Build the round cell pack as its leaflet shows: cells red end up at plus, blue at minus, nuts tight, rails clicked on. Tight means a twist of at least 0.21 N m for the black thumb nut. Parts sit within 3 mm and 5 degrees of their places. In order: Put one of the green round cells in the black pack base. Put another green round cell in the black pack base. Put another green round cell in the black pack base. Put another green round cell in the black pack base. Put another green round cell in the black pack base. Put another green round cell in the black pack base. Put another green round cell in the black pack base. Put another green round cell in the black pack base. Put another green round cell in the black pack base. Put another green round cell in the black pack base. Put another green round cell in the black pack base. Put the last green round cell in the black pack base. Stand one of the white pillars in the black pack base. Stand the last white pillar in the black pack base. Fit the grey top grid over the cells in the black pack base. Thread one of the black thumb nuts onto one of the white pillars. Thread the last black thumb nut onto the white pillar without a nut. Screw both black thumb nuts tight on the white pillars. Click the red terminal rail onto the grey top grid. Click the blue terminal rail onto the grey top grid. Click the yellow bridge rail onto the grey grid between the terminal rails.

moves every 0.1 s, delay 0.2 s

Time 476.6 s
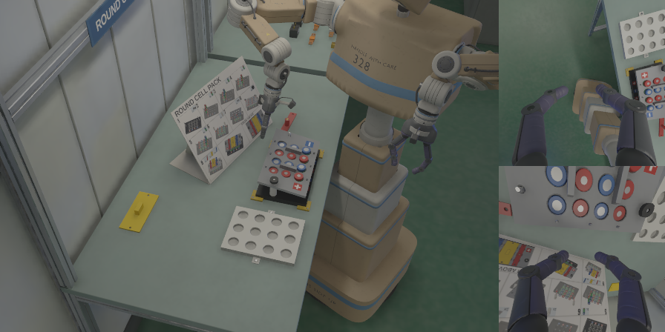C545 R513802595484597482484479404040t500471646i500528647e494712645 L610759509484597482412494548044t500530646i500470646e672676511

B500500499
B501501493
L501499501 B502502482
B503504469
B504505457
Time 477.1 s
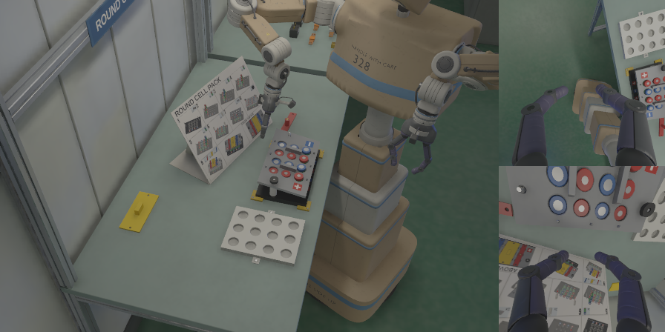C545 R512802597484597482481479404040t500471646i500528647e495712647 L607759508483597482413494550044t500530646i500470646e670676509

B506506449
B507508439
B507509432
B508509426
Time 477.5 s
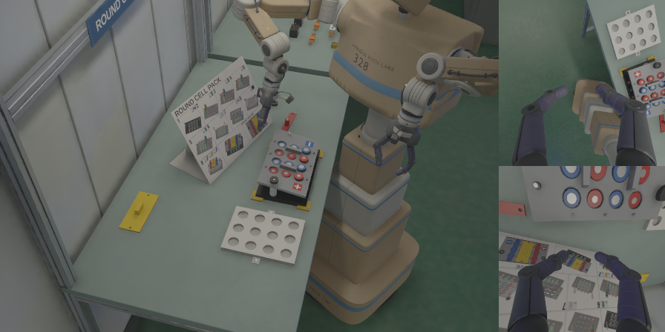C545 R511802610481597485467479408040t500471646i500528647e501712662 L591759508481597485422494562044t500530646i500470646e653676499

B509509425
B509509422
B508509424
B508509427
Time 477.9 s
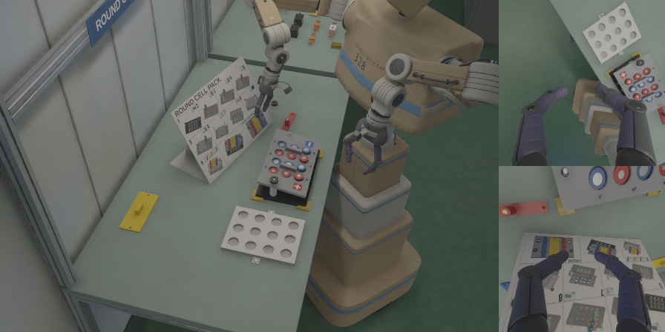C545 R512802630478597489447479418040t500471646i500528647e514712683 L567759512478597490438494578044t500530646i500470646e625676490

B508508433
B506507441
B505506449
B504505459
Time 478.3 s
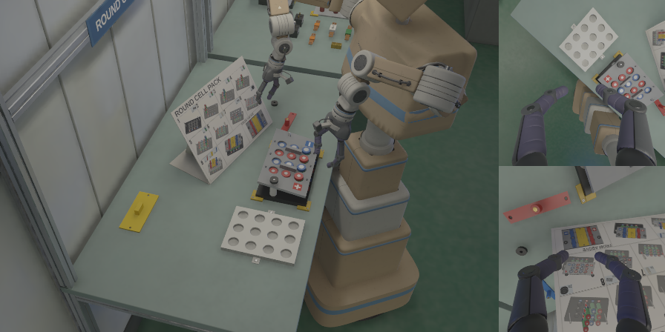C545 R516802647476597494432479430040t500471646i500528647e529712699 L547759521477597495455494589044t500530646i500470646e599676487

B503503473
B502502485
hold
hold
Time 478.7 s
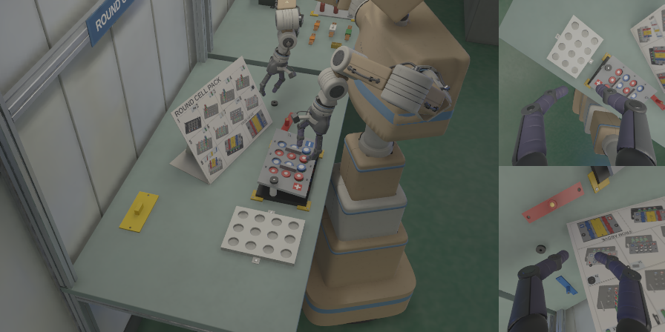C545 R520802654476597496426479436040t500471646i500528647e537712705 L539759526476597497463494593044t500530646i500470646e587676487

hold
hold
hold
R503499510500494498500
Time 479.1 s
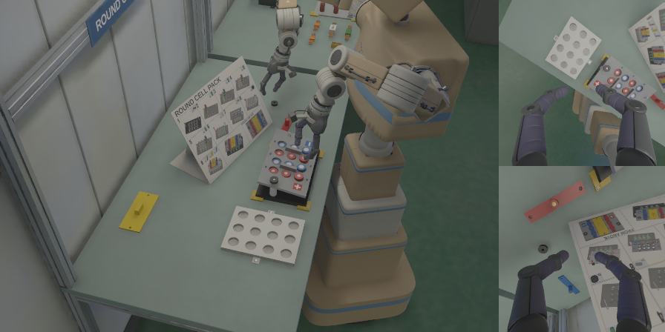C545 R520802654476597496425479437040t500471646i500528647e537712705 L538759526476597497464494593044t500530646i500470646e587676487

R506500521501487495500
R509504534503480492500
R510510542504475490500
R511521545505473490500
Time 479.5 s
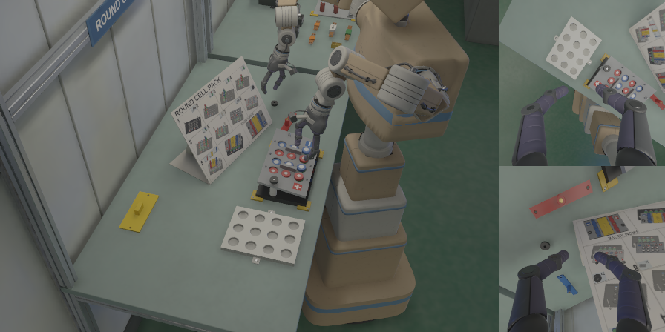C545 R522803663484598495437485424040t500471646i500528647e543713714 L539759526476597497464494593044t500530646i500470646e587676487

R511532542505473491500
R508542530504480494500e501518502
R506547520504486496500
R503540511
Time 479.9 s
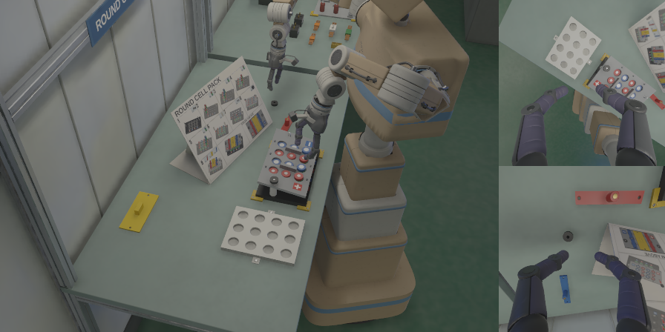C545 R526817680498600498467497406040t500471646i500528647e549719722 L539759526476597497464494593044t500530646i500470646e587676487

R502527504501497500500
R502513500
hold
hold
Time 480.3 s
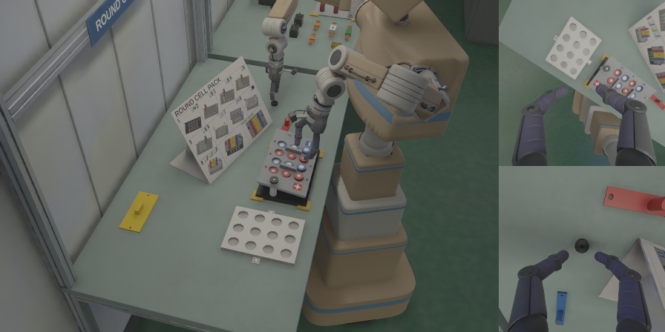C545 R527830683501600500474500403040t500471646i500528647e547726720 L538759526476597497464494593044t500530646i500470646e587676487

hold
hold
hold
R500498500500504500500
R500500500500508500500
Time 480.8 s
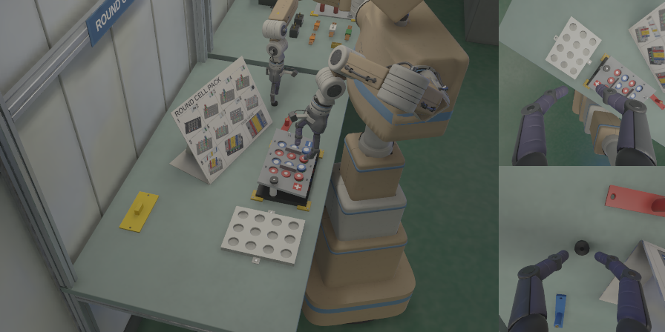C545 R527830683500600500474500404040t500471646i500528647e547726720 L538759526476597497464494593044t500530646i500470646e587676487

R501506499500509500500
R501513499500509501500
R501516499
R501516499500502500500
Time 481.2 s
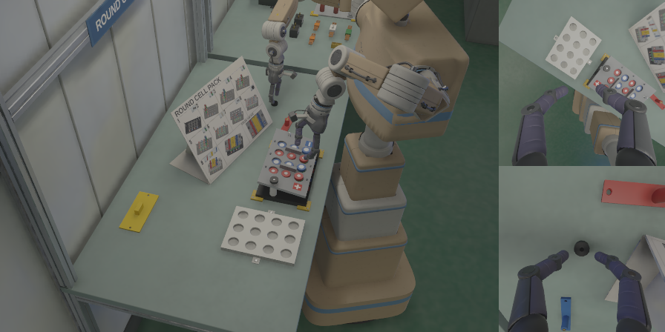C545 R526835683500600500461500408040t500471646i500528647e547728719 L538759526476597497464494593044t500530646i500470646e587676487

R501509500
R501502500
hold
hold
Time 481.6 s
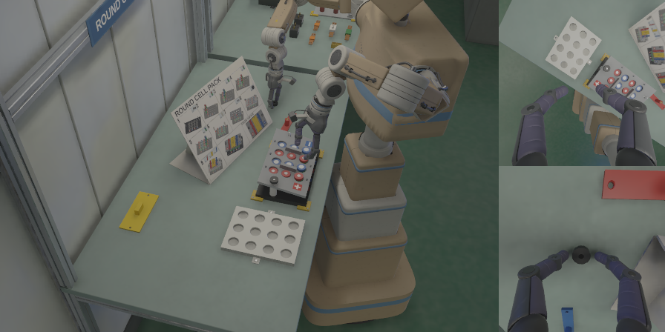C545 R526839683500600500460500408040t500471646i500528647e546731718 L538759526476597497464494593044t500530646i500470646e587676487

Rt500505500i500495500
hold
Rt500505500i500495500
Rt500505500i500495500
Rt500505500i500495500
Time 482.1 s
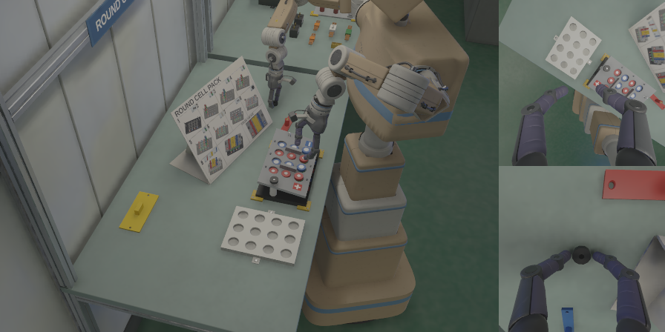C545 R526838683500600500460500408030t500476646i500523647e546731718 L538759526476597497464494593044t500530646i500470646e587676487

Rt500505500i500495500
Rt500501500i500498500
Rt500507497i500490496
Rt500513495i500481492
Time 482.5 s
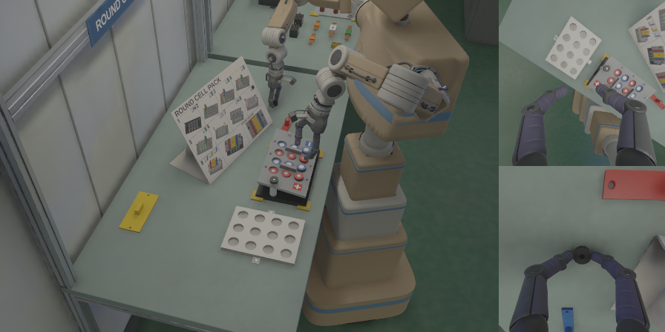C545 R526838683500600500460500408025t500479647i500521647e546731718 L538759526476597497464494593044t500530646i500470646e587676487

Rt500516493i500476489
R501496500i500477491
R500485500500499500500t500516494i500477491
R497475502500496500500
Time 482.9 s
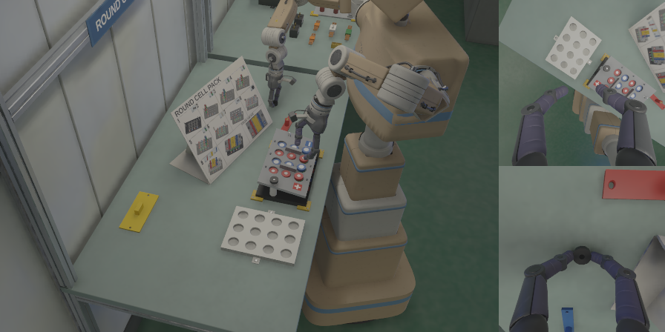C545 R526838683500600500460500408022t500481645i500519646e546731718 L538759526476597497464494593044t500530646i500470646e587676487

R486475510500485500500
R474482519500474500500e497484499
R468489524500468500500e497489497
R466492526501466500500e495498494
